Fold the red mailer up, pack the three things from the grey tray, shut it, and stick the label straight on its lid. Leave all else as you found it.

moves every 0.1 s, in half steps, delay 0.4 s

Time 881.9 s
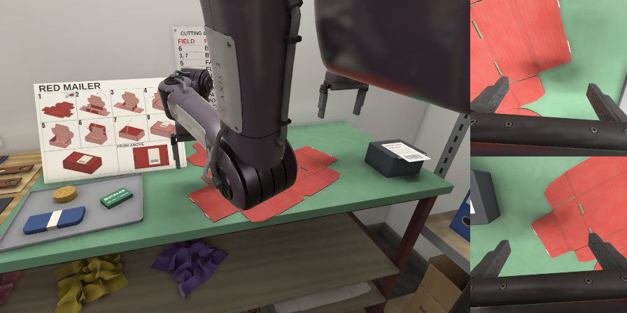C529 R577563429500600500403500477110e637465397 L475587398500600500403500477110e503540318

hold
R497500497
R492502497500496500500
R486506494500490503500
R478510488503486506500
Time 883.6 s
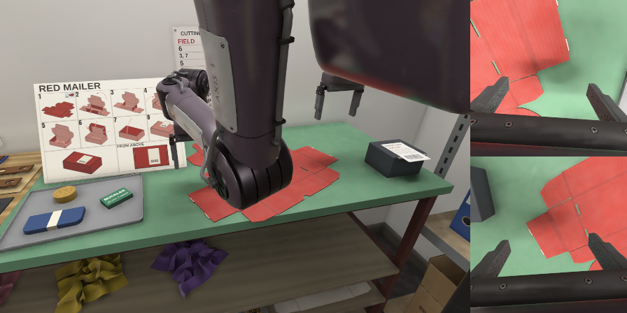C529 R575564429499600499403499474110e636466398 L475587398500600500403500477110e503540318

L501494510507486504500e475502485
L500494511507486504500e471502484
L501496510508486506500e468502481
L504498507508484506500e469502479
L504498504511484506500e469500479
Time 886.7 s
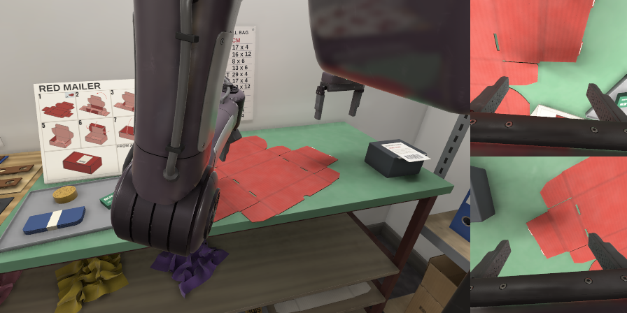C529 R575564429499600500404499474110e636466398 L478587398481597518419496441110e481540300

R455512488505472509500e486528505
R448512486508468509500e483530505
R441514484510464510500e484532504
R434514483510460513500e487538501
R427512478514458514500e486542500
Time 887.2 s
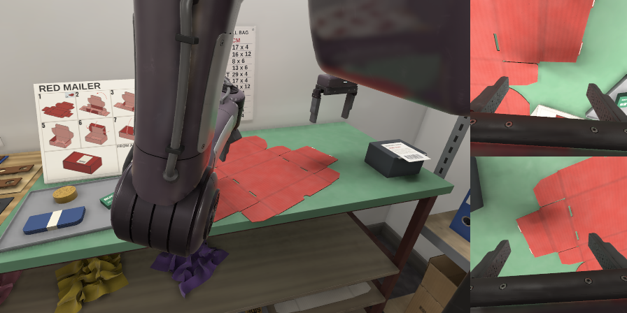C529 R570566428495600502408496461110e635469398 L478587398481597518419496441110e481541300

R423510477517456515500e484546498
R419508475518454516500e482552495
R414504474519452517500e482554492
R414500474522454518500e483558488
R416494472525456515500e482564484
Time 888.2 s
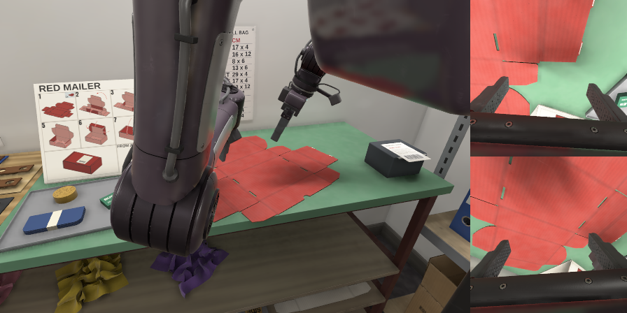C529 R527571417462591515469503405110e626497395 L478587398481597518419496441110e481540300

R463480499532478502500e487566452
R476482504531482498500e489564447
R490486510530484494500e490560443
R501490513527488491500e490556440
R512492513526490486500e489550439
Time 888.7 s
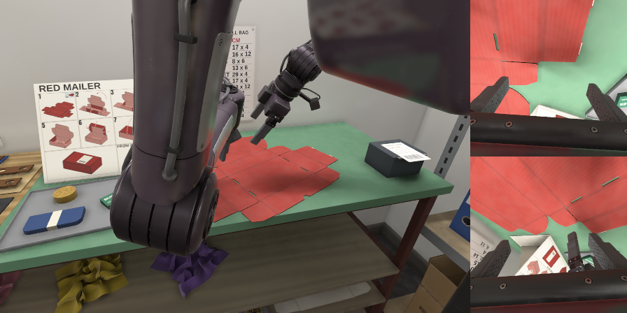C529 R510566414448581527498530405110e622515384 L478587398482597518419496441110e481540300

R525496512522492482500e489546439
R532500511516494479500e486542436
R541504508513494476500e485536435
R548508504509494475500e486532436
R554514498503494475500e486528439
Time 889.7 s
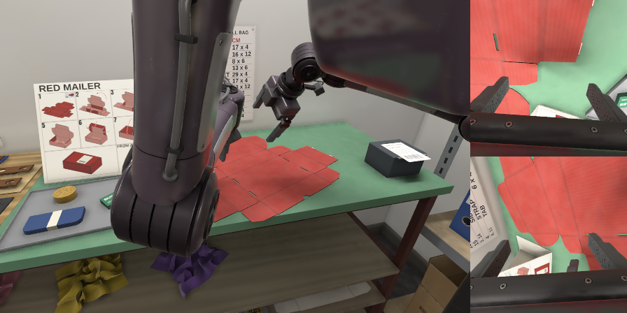C529 R521565419465583544528554421110e616538353 L478587398482597518419496441110e481540300

R559526466482492481500e487506454
R555526465482492484500e488504459
R550522463482490487500e490502463
R548520463482492487500
R542518463483492491500
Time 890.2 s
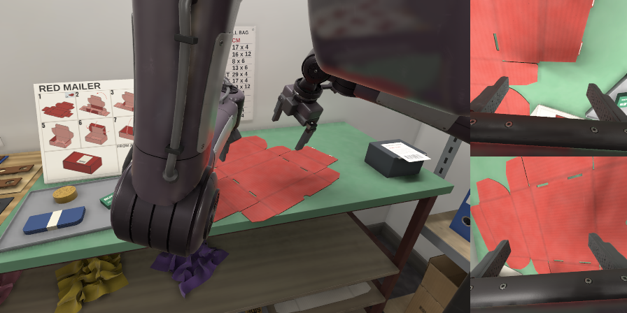C529 R540573413484594531546535419110e612542334 L478587398482597518419496441110e481540300

R535514467485494493500
R529512472486494494500e495498483
R523508478490496496500e500498489
R516506482494496497500e499500490
R510504488496498498500e497500494
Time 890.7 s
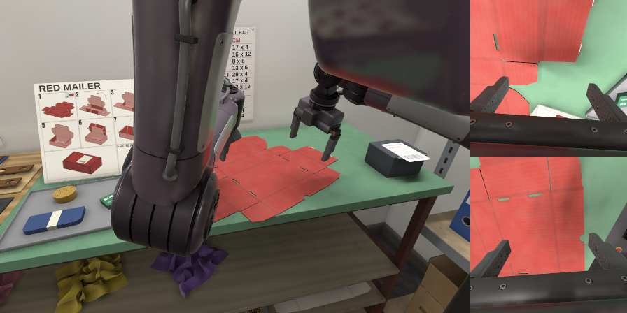C529 R552579403493599514556516418110e609542323 L478587398482597518419496441110e481540300

hold
hold
hold
R501492499 L501492499
R501482499e497484503 L501482499e500484503
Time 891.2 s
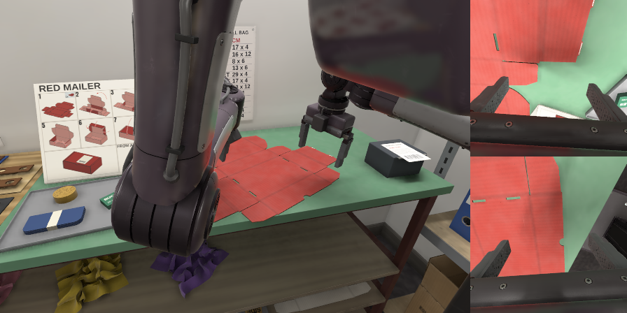C529 R557581398495600506559508419110e609541321 L478587398482597518419496441110e481540300

R501474499e499472501 L500474497e503474503
R501478499e499476501 L500478497e503476503
hold
hold
hold
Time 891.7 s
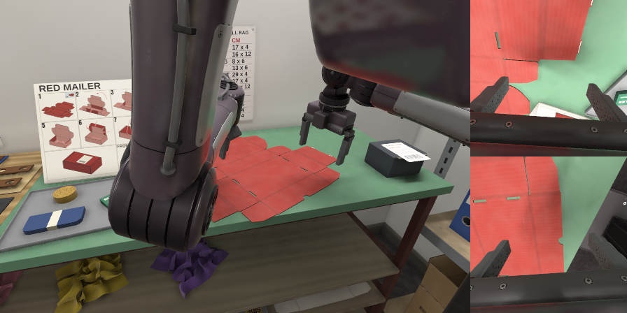C529 R557577399495600506559508419110e609538321 L477584398481597518419496441110e481537300

hold
R500498497
R500516497500500500460 L515500505500500500490
R500558497501500501460 L549502522
R501592499501500501460 L576504536
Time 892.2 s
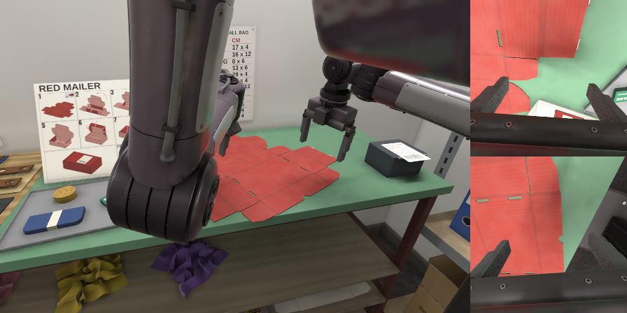C529 R557576399495600506559508419110e609537321 L478583398481597518419496441110e481536300

R501604501 L587506542
R501586501501498501466 L588506543
R500544497 L588504540
L585508537
R502498496 L580520534
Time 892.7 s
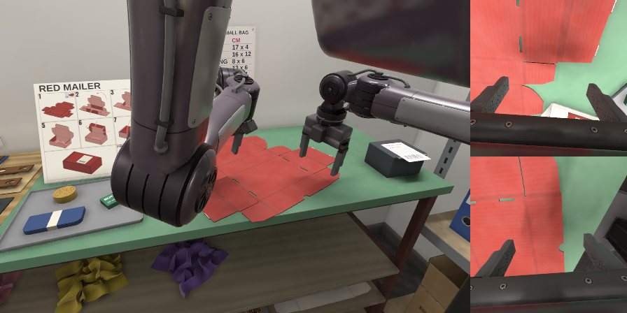C529 R556594399495600507559508419082e612537321 L491584405481597518419495441101e481536310

L564540530
L538566516503502500500
L513576505
L500562497
L499542496
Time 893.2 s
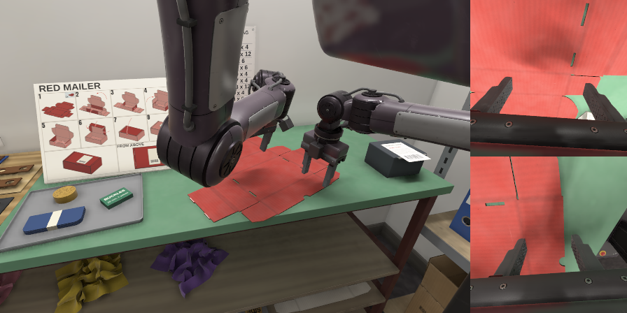C529 R557600399494600507559509420063e613537321 L513590416481597518420495441100e491534325

L499528493
L499520490
L499514490
L499516490
L499516490
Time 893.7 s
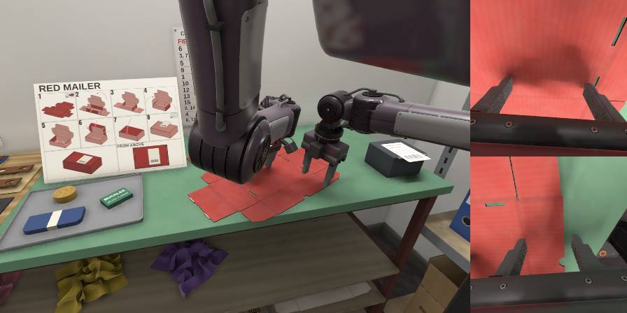C529 R557600399494600507559509420063e612537321 L515605417481596519419496441100e497535324

hold
hold
hold
hold
hold
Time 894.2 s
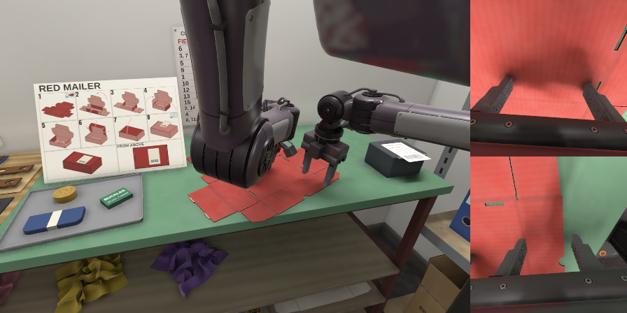C529 R557600398494600507559509420063e612537321 L515605417483596521419499441100e498535322

Re507500513
R500500500
R499518501 L499522487
R496536501 L498528486
R499534501
R499520501 L498528486
R496508507
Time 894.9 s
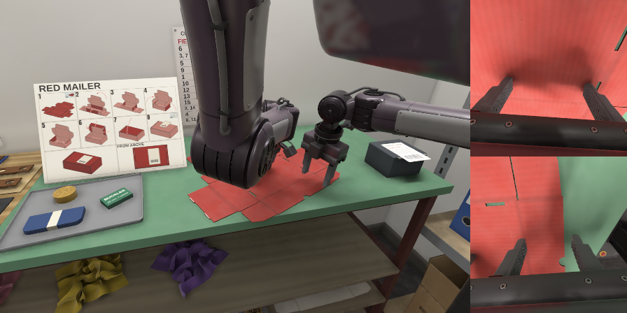C529 R556600399494600507559509420063e613537324 L515605417483596522419499441099e498535322

R491502511
R491500514
R490500515
R491500514
R490500515
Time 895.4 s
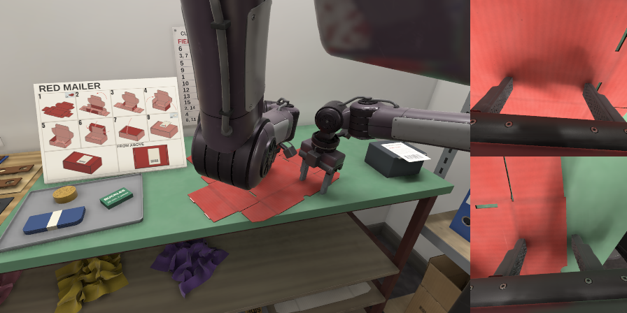C529 R555606400495600507559509420063e613537327 L515606417483596523419500441099e498535322

R488498517 L499528484
R490496518
R487494518507500504506
R488490517
R488486514 L496530484
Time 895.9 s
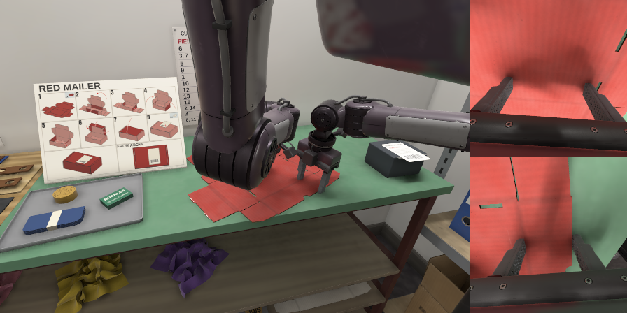C529 R555606400496600505559507420066e611537329 L515606417483596523419500441099e498535322

R487484515
R485480517
R484474518
R483472519504502504500
R483470519
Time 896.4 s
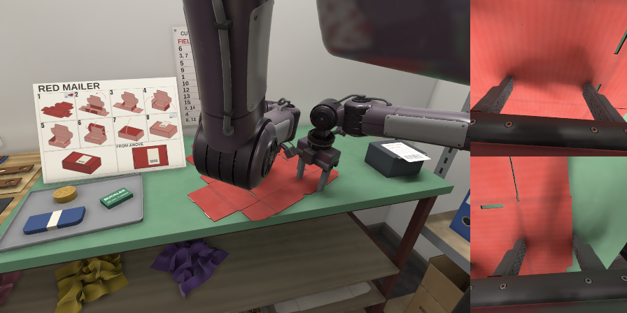C529 R554605402496600506559507420065e611537329 L515606417483596523420500440099e498535322

R491474511
R493470513
R492470521501500501500
R491470528503500503500
R488470534501498507500
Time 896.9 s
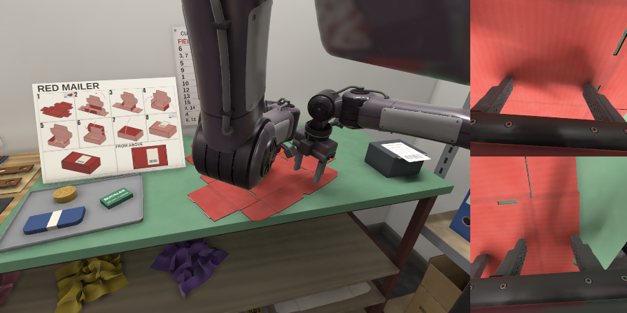C529 R552600405494600508559510420062e609538330 L515606417483596522420500440099e498535322

R486474538500498511500
R479484545500498514500
R475496549498498516500
R472510552498498516500
R471522547500498517500
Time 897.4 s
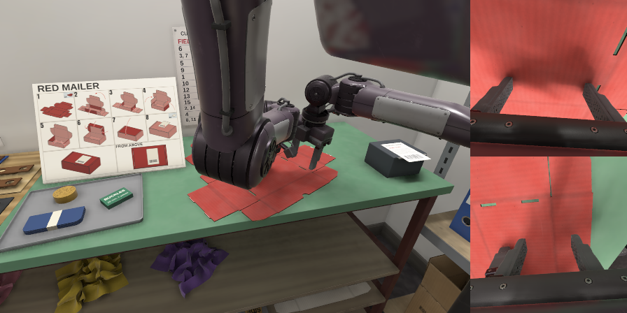C529 R549592411491599509559512420062e604538332 L515606417483596522420500440099e498535322

R481530532500498517500
R494532514500498514500e495498515
R500522503500498508500
hold
R500500500501500501500
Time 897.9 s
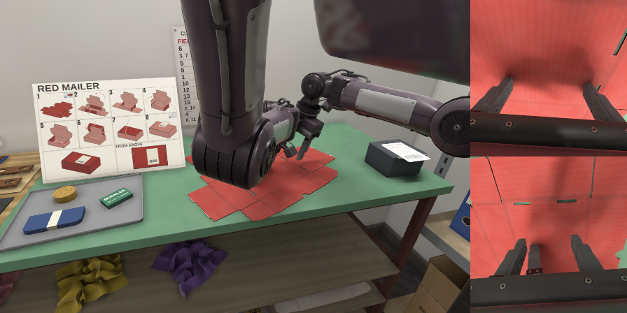C529 R542593425475597507558521421062e591535341 L515606417483596522420500440099e498535322

hold
hold
R522488482501504499500 L499522487493502501500
R541478461504506499500 L500518492496500498500
R538480444507510499500 L502516490499502499500
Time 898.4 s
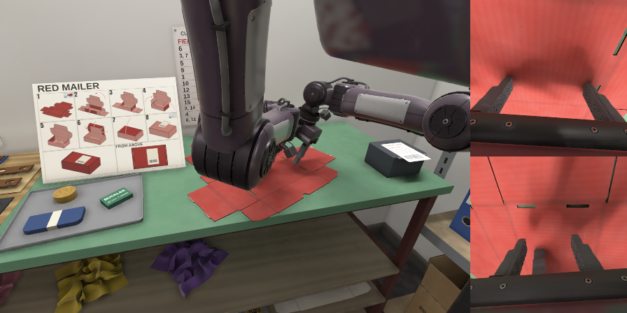C529 R541597426470595507558524422062e592535342 L515606417483596523420500440099e498535322

R526484437509512497500 L503516489499504499500
R516490432511514497500 L505516485497510500500
R509494431513516499500 L506516480497514500500
R506496428513518499500 L509516475497520500500
R506494425511518497500 L511516471496524498500
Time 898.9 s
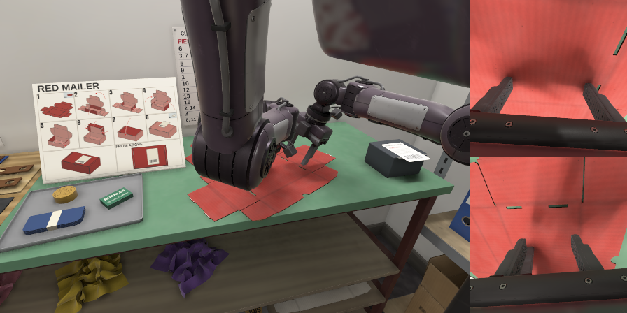C529 R548593417471595512553526419062e598537327 L515606417484596522419501441100e498536321

R505494424511516497500e611476491 L512516469496526498500
R505494427513516499500e607470520 L511516471496524498500
R505494429511516500500e598470550 L512518472497524500500
R504496432510516499500e575472575 L511516473497524500500
R504502432511518497500e542480584 L511518473496522498500
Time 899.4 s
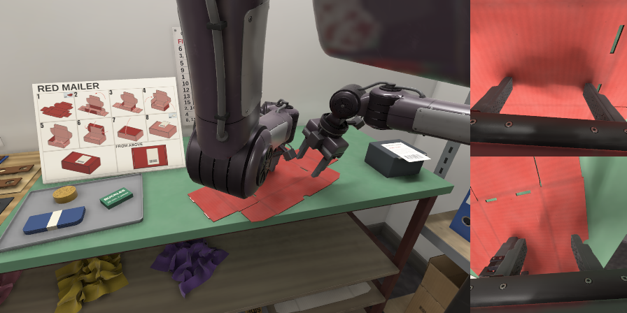C529 R551591398477593528540535416062e627534316 L517605414487596524411500454100e496537316

R506512436511518497500e507494579 L509518475496518498500
R508528445511518497500e479508550 L508516476496514498500
R510538458511518497500 L506516480496510498500
R505528473509512497500
hold
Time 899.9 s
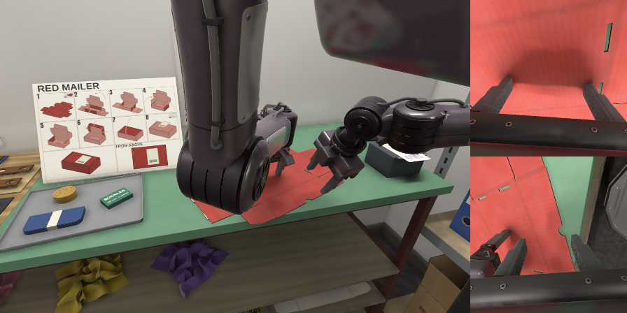C529 R552590379483589541527544415062e643528335 L520605410492596527404500472101e495537311

R499502499
L500516489
R501500501
R516496526496496498500 L500516489497502500500
R540490559492492497500
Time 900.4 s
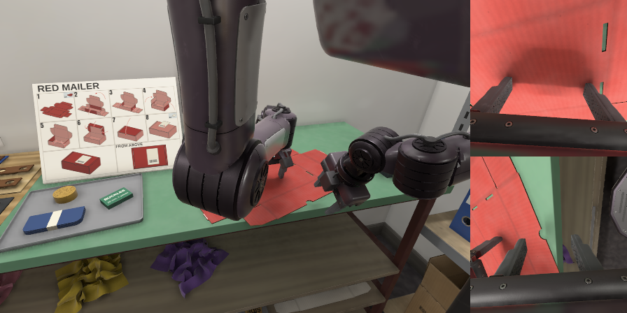C529 R553596372489586549519550416062e638530337 L521606408494596527403500478100e495537310

R550486576492492497500
R550486576492492497500
R545488579492490497500
R538492583492490497500
R529494588490490496500
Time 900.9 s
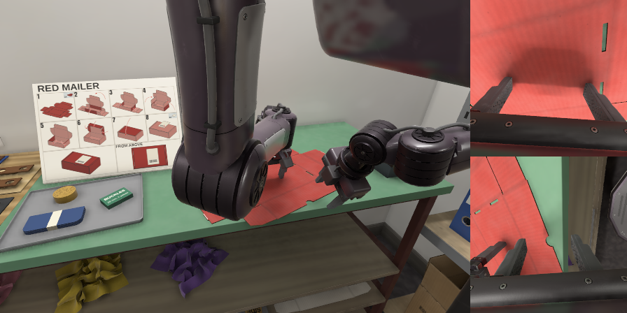C529 R559595381489588545523547415062e648525336 L521606408494596527402500478100e495537310

R518498594490490496500
R506502596490490496500
R496504598490490496500e401538541
R492504596492490497500
R491504595492490497500
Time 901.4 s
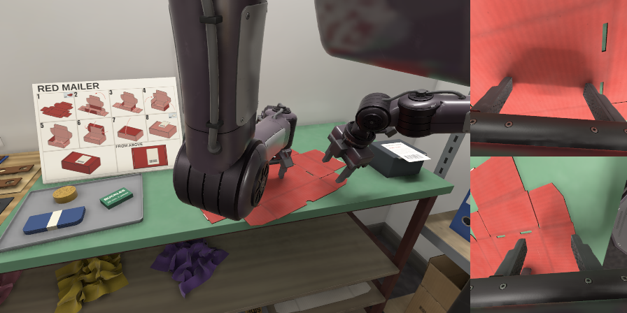C529 R569593402488592537531539413062e644528325 L521606408494596527402500478100e495537310

R491502597492490497500
R491502597493490496500
R489504596492490494500
R488508594490490496500
R484512590492490497500
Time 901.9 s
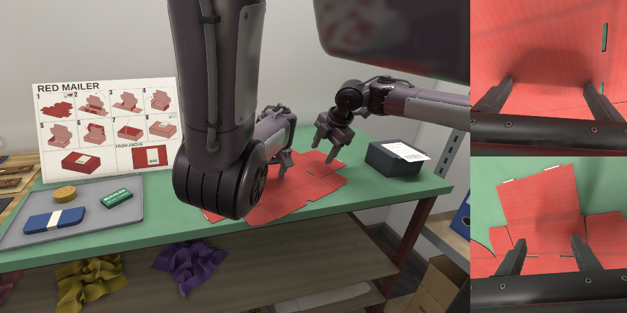C529 R568595428488595527540530413062e619536337 L521606408494596527402500478100e495537310

R484516582494492497500e455442601
R486518569494494497500e450438584
R492526535
R498532507
R504530496501500499500
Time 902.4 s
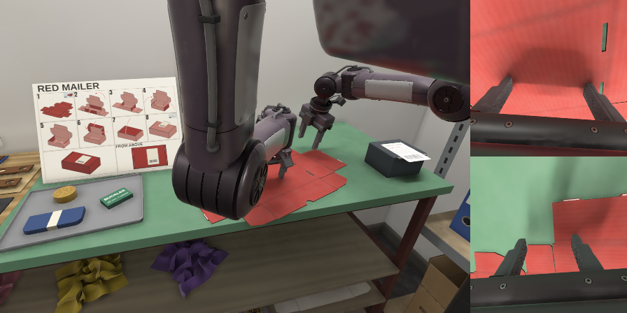C529 R564598458490598517550520416062e604524372 L521606408494596527402500478100e494537310

R503520497
hold
hold
R502502496
R507502487500502500500
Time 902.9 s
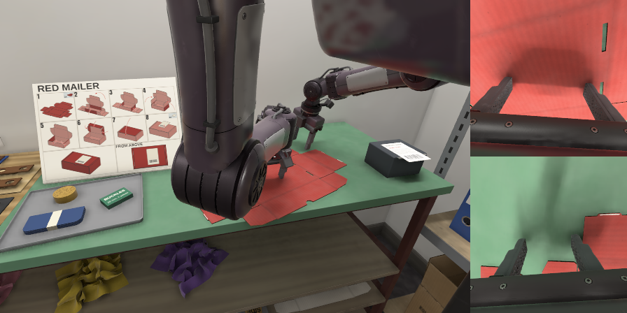C529 R563605465491599514553517417062e598517380 L521606408494596527402500478100e494537310

R515502478500504500500
R522502471500508500500
R529504467500512500500
R534504460500516500500
R537504451499518499500
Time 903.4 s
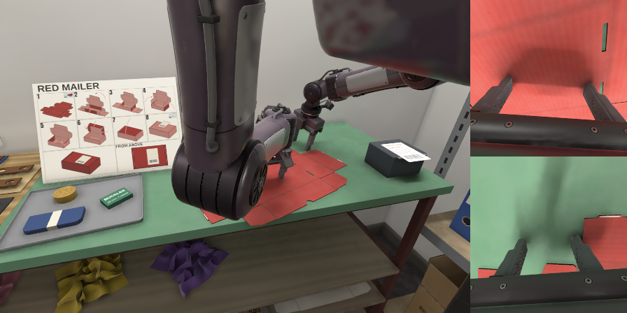C529 R563605464491599515552517416062e600520377 L521606408494596527402500478100e494537310

R538504447497520500500
R535504447497522500500
R531504448499520499500
R528504451499518499500
R524504455496516498500
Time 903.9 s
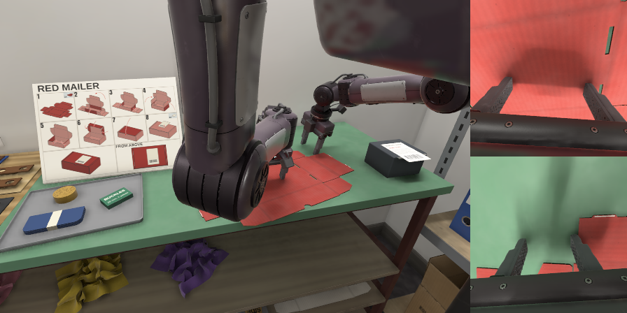C529 R571605455493598517540519410061e607529364 L522605407494596526402500479100e495537310

R518504461496514498500
R509504472499508499500
R506500480499504499500
R502488490497502500500
R497472491
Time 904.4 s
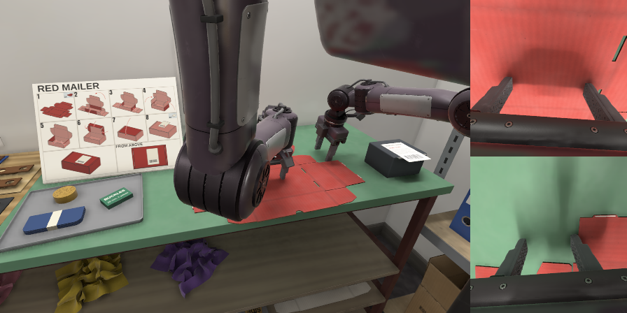C529 R579605443495598517524518405061e612534351 L522606407495596526402500479100e495537310

R492458463504502502500
R488454426510500502500
R480460403510500502500
R477468403513500502500e545500408
R473484405513500502500
